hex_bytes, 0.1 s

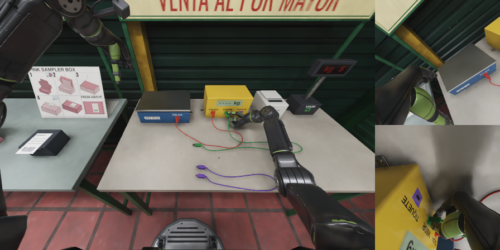R 249 497 577, -70 6 72, -3 99 -12, 0, tips 14 37 124, 16 58 127, 7 45 63, -10 43 56, -22 42 51. L -222 184 440, 0 100 0, 0 0 -100, 96, tips 15 12 123, 21 -106 124, 4 -106 125, -13 -107 122, -28 -104 102. Base. Camera 1342, 0 71 70, 100 0 0

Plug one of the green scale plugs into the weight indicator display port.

800800800800800800FFF80D7E2801803826800800800800800800800800800800800800800800800800000800800800800800800800800800800800800800800800800800800
